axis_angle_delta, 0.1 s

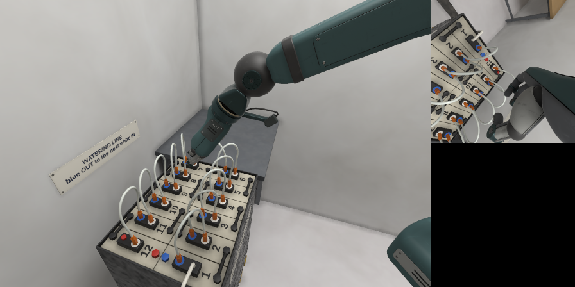R 386 550 1186, 73 10 -68, -52 73 -45, 24, tips 16 20 106, 16 74 108, 6 43 75. Base. Camera -50 584 1479, 83 -13 -54, -16 -99 -1

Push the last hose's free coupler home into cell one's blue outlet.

done
